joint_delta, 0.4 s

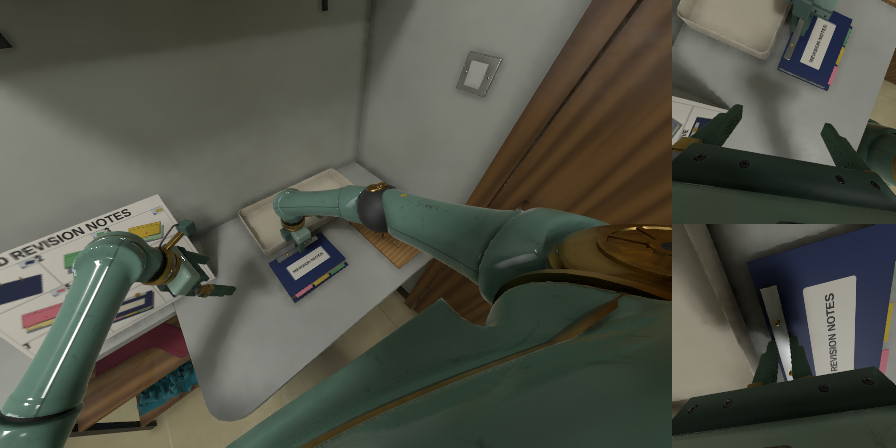R joints 65 9 -91 37 97 -76 135, 553 -156 36, 0 0 -100, -99 -13 0, 17. L joints 37 21 -38 98 83 -107 5, 479 81 186, 15 -41 -90, -95 -30 -2, 110. Torso joints 408. Base. Head -31 50. Camera 110 -39 681, 55 -33 -77, -51 -86 0

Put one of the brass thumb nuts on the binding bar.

R501505499509500498505519 B500500500
